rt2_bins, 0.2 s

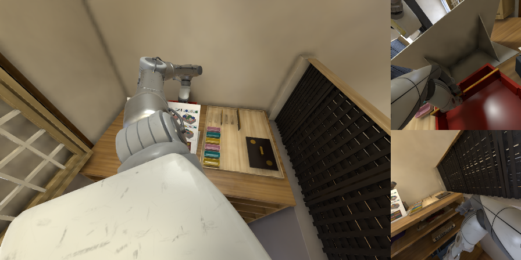R 138 -165 56, 0 85 -52, 99 8 14, 104, tips 9 -10 133, 25 112 135, 6 113 135, -11 113 131. L 318 756 121, 0 3 -100, 53 85 2, 0, tips 17 -42 134, 25 -57 136, 7 -58 135, -11 -47 60. Base. Head 64 48. Camera 85 74 695, 29 60 -75, 90 -43 0

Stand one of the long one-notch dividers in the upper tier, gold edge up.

0 128 128 128 128 128 128 0 128 128 128 128 128 128 128 128 128 128 128 128 128 128 128 128 128 128 255 128 128 128 128 128 128 128 128 128 128 128 128 128 128 128 128 128
